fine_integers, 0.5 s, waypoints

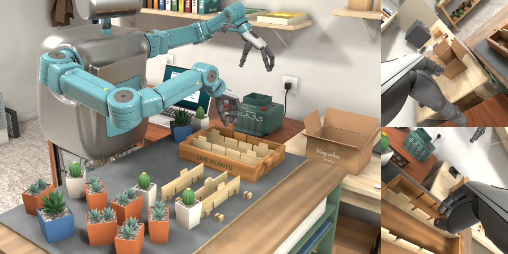R 514 96 144, 12 6 -99, 25 96 9, 15, tips 15 32 124, 21 62 125, 4 62 125. L 468 401 264, 0 0 -100, -100 0 0, 96, tips 15 12 123, 21 -106 124, 4 -106 125. Base. Camera 1147 -1203 695, -48 79 -37, 85 52 1
51363,9628,14408,3922,30073,1117,1478,1518,3206,12434,2118,6162,12518,354,6207,12509,46813,40068,26379,-22166,22207,-8,9600,1520,1197,12310,2117,-10566,12424,410,-10620,12530,0,0,0

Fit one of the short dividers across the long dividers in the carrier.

55044,-2181,16408,12521,27834,921,1501,1481,3209,12441,2115,6167,12517,357,6170,12506,46748,40088,26403,-22214,22207,-5,9600,1520,1197,12310,2117,-10566,12424,410,-10620,12530,-1,-1,0
